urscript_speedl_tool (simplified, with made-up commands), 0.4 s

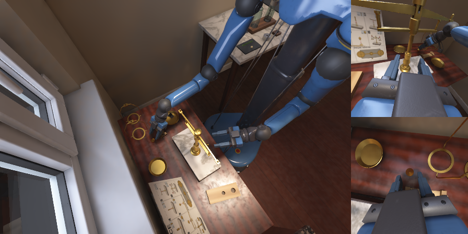R -193 985 421, -37 83 -41, -75 -1 67, 43. L 151 845 323, -97 21 -6, -6 0 100, 50. Base. Camera 1054, -6 88 48, 100 6 0

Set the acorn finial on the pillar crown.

right: speedl(in_tool([-0.009, -0.001, 0.084, 0.02, -0.01, 0.01]), a=5)
right: rq_move(139)
left: speedl(in_tool([0.000, 0.000, 0.000, 0.00, 0.00, 0.00]), a=5)
left: rq_move(118)
set_base([0.000, 0.000, 0.000])
